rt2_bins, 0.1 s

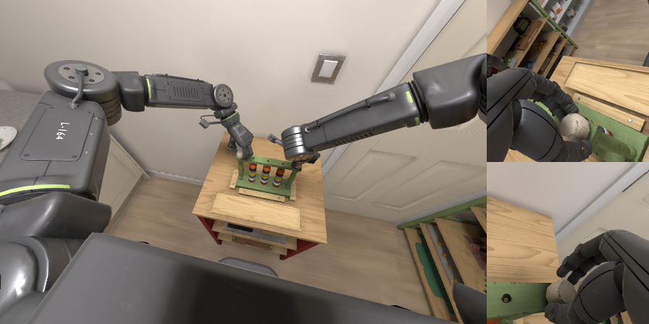R 487 -102 1009, 0 0 -100, 80 -60 0, 29, tips 13 18 105, 20 59 106, 4 60 105, -8 36 47, -19 35 43. L 487 105 1006, 0 1 -100, 49 87 1, 29, tips 15 -18 104, 20 -59 105, 5 -60 104, -8 -36 47, -19 -35 43. Base. Head 12 54. Camera 126 18 1468, 57 12 -81, 21 -98 0

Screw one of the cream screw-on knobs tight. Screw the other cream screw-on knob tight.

0 128 128 129 128 128 168 138 129 129 128 128 128 128 129 129 128 128 127 131 128 128 128 128 128 128 128 128 167 140 127 127 128 128 128 128 128 128 129 128 130 129 129 130 129 128 128 128 128 128
